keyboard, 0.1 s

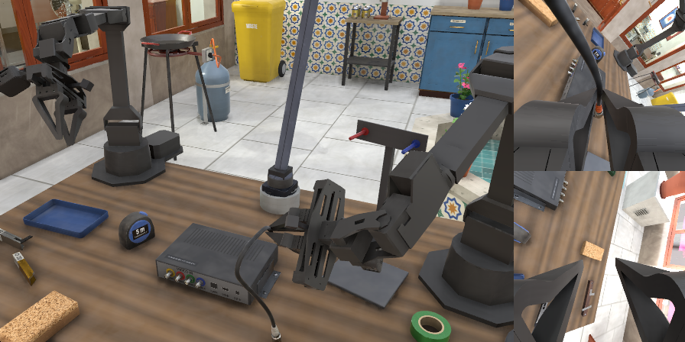R -341 291 714, 15 77 -62, -6 -62 -78, 38. L 27 391 565, -65 42 63, 26 -66 71, 5. Camera 575, 0 45 89, 100 0 0

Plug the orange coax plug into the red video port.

R> d18 f3 s10 q5 j3 L> a14 w4 i3 q3 l2 x5
